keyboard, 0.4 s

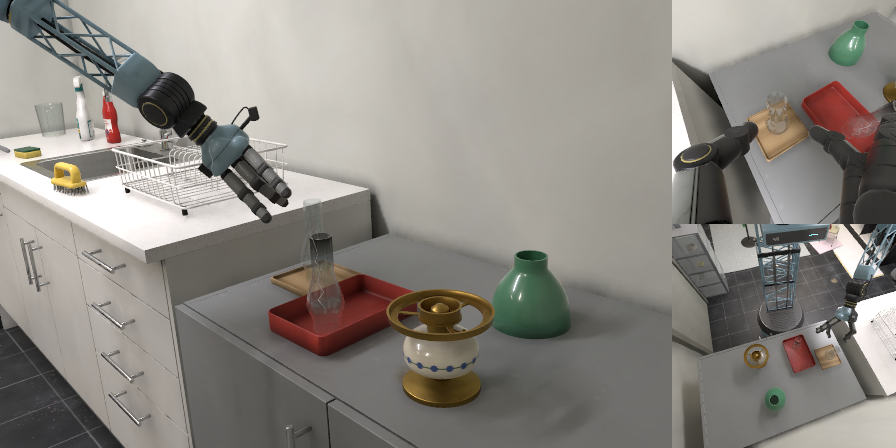R -138 320 1280, 70 71 7, 10 0 -99, 69, tips 0 -47 176, 30 123 159, 0 45 178, -30 118 163. Camera 529, -2 29 96, 100 6 0

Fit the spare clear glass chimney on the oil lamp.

> f1 w11 index 0 1 -1
